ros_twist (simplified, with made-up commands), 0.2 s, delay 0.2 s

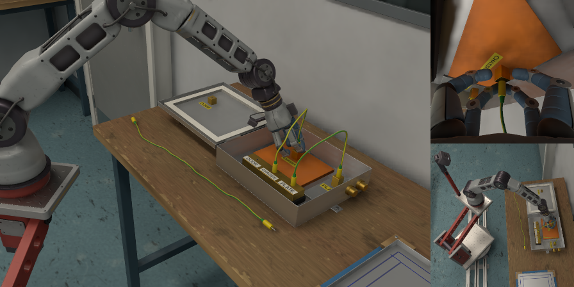R 511 -728 43, -5 -50 -86, 100 -9 0, 30, tips 18 -23 130, 18 23 131, -18 5 144, -18 -8 145. Base. Camera -617 -660 758, 84 12 -54, 15 -99 2

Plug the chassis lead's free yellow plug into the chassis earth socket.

twist: {linear: {x: 0.002, y: 0.000, z: 0.002}, angular: {x: 0.00, y: 0.00, z: 0.00}}
gripper: {position: 0.030}
thumb: {thumb_x: 0.000, thumb_y: 0.000, thumb_z: 0.000}
index: {index_x: 0.000, index_y: 0.000, index_z: 0.000}
middle: {middle_x: 0.000, middle_y: -0.031, middle_z: -0.023}
ring: {ring_x: 0.000, ring_y: 0.000, ring_z: 0.000}
cmd_vel: {linear: {x: 0.000, y: 0.000}, angular: {z: 0.00}}
